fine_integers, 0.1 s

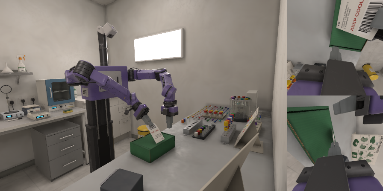R 535 8 959, 74 5 -67, 67 5 74, 0. L 595 113 937, 0 0 -100, -100 -7 0, 0. Base. Camera 1171 -607 1262, -74 66 -14, 67 74 -4
53522,791,95926,16756,17941,7907,36,59456,11274,93715,22923,-21473,30,0,0,0,0

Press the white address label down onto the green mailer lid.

51402,1152,91809,16776,17926,7931,0,59336,7711,93197,22926,-21481,34,0,6,0,5
